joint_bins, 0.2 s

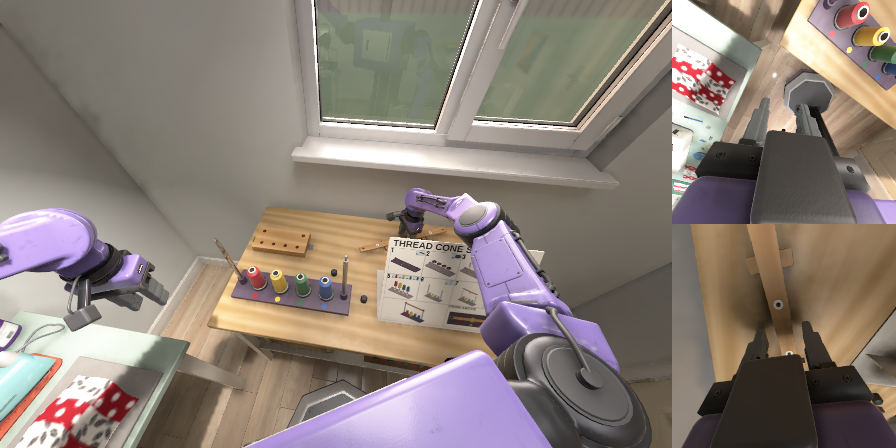R joints 82 37 42 39 -30 -63 99, 579 -479 35, 0 0 -100, -100 4 0, 50. L joints 161 49 18 122 -37 -78 56, 419 284 330, 0 0 -100, -9 -100 0, 40. Torso joints 827. Base. Camera 124 -24 780, 62 -21 -76, -31 -95 0

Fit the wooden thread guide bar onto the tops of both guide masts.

121 124 130 119 132 128 124 136 129 128 128 128 128 128 128 108 128 128 128 128
